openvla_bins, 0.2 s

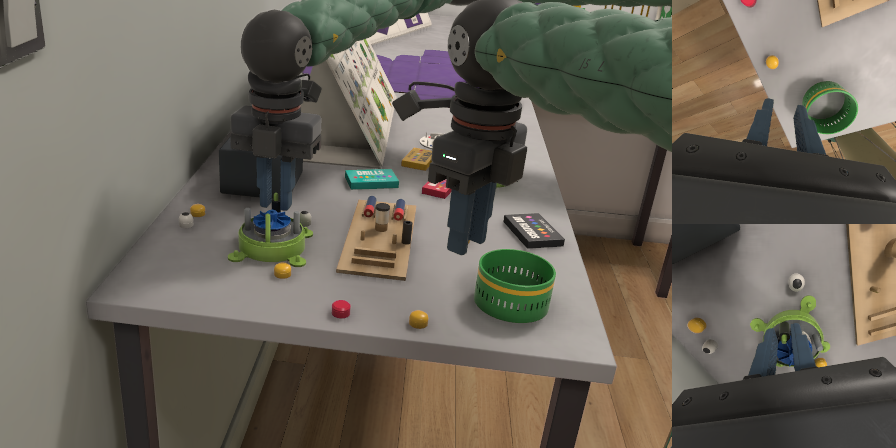R -82 -35 992, -4 89 45, 96 16 -22, 18. L 143 13 784, -4 89 45, 66 -31 68, 27. Camera 474, 4 -89 -45

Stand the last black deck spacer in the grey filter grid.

128 124 125 128 128 128 61 127 127 130 128 128 128 63
